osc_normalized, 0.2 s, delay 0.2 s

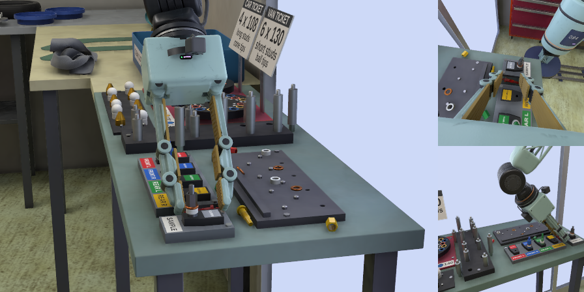R 551 -412 835, -64 -1 -77, 0 100 -1, 51. Camera -410 -229 1208, 93 -20 -29, -21 -98 0

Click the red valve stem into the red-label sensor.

[-0.017, -0.125, 0.088, 0.010, 0.003, 0.077, 0.45]
